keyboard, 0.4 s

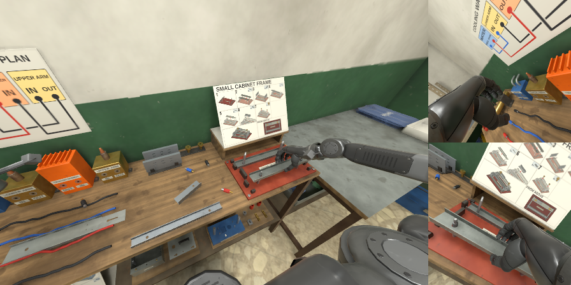R 318 503 440, -20 98 -2, -42 -6 91, 34, tips 15 20 124, 21 70 125, 4 69 125, -13 69 122, -28 68 110. L -633 345 197, -53 85 1, 79 51 -34, 45, tips 15 -17 124, 21 -76 126, 4 -77 125, -12 -77 122, -28 -79 109. Base. Head -22 39. Camera 589, 0 64 77, 100 0 0

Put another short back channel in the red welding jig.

R> f41 x15
